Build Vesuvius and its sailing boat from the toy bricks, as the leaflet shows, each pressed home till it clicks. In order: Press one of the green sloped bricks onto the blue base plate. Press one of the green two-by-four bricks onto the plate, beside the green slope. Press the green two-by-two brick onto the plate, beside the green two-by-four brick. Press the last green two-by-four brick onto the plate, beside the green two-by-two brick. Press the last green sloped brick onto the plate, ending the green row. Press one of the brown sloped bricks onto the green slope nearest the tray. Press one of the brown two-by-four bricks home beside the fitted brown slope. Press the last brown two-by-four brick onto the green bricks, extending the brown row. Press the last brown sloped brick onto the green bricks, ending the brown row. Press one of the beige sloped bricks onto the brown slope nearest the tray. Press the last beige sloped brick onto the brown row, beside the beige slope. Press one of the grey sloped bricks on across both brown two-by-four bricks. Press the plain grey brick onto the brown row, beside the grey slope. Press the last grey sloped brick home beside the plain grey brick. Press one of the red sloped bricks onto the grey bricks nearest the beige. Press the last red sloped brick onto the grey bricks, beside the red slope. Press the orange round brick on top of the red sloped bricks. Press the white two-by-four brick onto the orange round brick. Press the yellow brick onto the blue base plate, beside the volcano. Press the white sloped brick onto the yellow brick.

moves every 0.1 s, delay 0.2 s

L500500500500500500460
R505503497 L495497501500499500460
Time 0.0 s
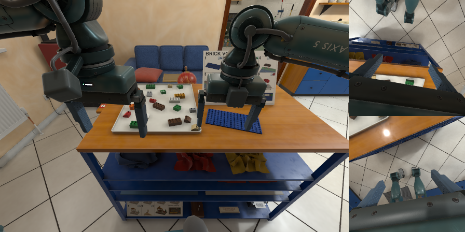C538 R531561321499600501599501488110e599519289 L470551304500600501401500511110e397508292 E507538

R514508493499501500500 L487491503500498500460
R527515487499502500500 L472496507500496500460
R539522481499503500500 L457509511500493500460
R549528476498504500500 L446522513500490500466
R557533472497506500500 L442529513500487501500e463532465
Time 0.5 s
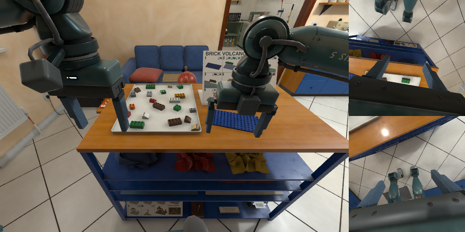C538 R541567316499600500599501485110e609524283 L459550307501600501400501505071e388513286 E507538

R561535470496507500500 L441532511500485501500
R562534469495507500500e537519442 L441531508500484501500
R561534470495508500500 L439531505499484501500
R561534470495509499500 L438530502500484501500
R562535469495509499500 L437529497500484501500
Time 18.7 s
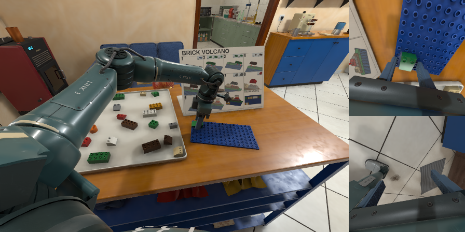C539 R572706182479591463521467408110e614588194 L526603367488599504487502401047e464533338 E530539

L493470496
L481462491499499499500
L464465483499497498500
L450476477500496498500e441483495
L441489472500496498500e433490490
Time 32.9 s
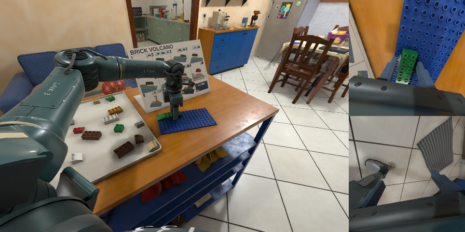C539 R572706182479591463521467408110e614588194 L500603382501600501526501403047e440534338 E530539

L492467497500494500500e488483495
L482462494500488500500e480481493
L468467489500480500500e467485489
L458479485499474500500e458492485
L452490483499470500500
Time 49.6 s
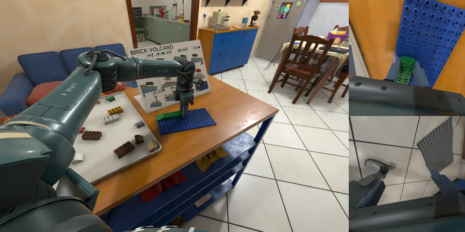C539 R572706182479591463521467408110e614588195 L511603385502600502526501404032e452535339 E530539

L499488500
L499486500
L499488500
L499491500
L499493500
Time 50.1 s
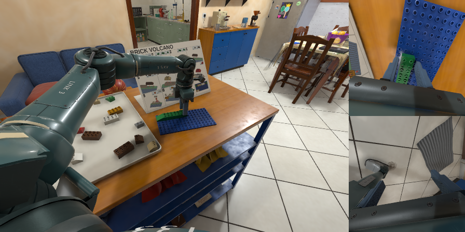C539 R572706182479591463521467408110e614588195 L511598385501600502526502404039e451533339 E530539

L499495500
hold
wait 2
L500500500500500500493
hold
hold
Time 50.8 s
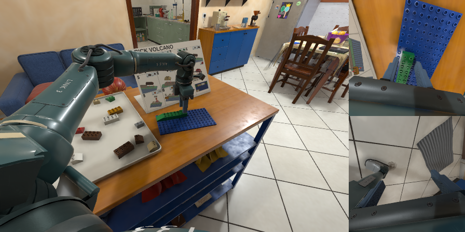C539 R572706182479591463521467408110e614588195 L511596385501600502526501404039e451532339 E530539

L500500500500500500493
hold
L500500500500500500493
hold
L500500500500500500496
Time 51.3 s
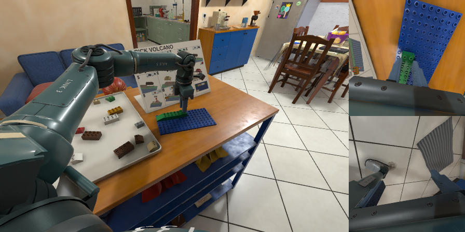C539 R572706182479591463521467408110e614588195 L511596385501600502526501404021e451532339 E530539

hold
hold
L500502500
L500506500
L500509500
L500510500
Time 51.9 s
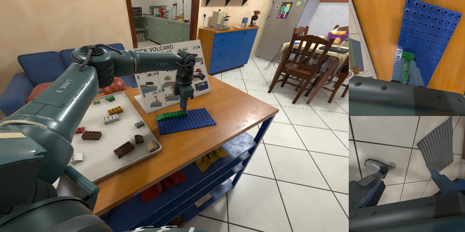C539 R572706182479591463521467408110e614588195 L511596385501600502526501404014e451532339 E530539

L500512500
L500517500
L500519500
hold
L500514500
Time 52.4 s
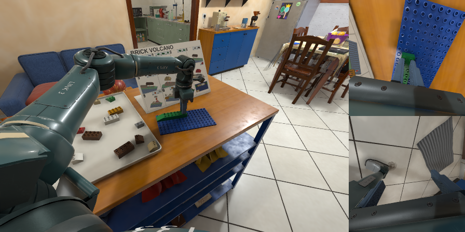C539 R572706182479591464521468408110e614588195 L511599386502600502526502404014e451534340 E530539

L500507500
L500501500e500494499
L500494500e499492499
L500488500
L500485500
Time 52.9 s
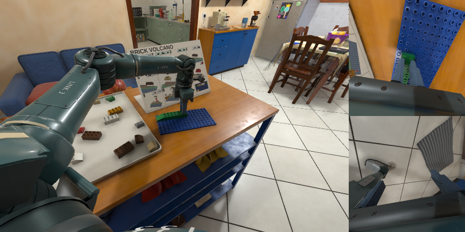C539 R572706182479591463521467408110e614588195 L511599385501600501526501404014e451533339 E530539

L500489500
hold
hold
hold
L500498500500500500533
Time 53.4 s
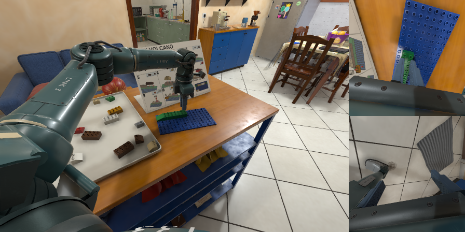C539 R572706182479591463521467408110e614588195 L511594385501600502526501403014e451530339 E530539

L500497500
L500497500
hold
hold
hold
hold
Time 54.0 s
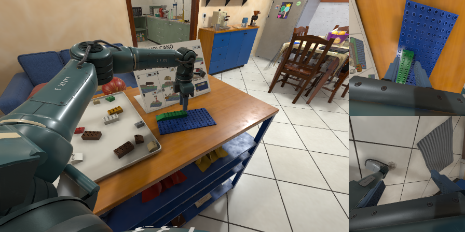C539 R572706182479591463521467408110e614588194 L511593385501600502526501403045e451530339 E530539

hold
L496491501
L489482501500499500500
L472479502500498500500
L454483502500498501500
L441490503500497501500
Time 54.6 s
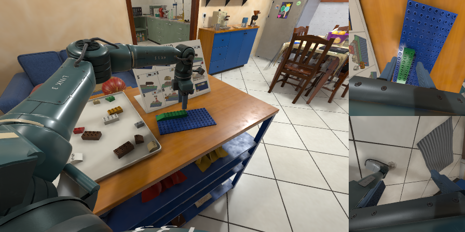C539 R572706182479591463521467408110e614588195 L508588385501600502527502404047e446527338 E530539

L436496503501497501500
L435499503501496501500
L434500503501496501500
L435500503501496501500
L435500503500495501500e463505480
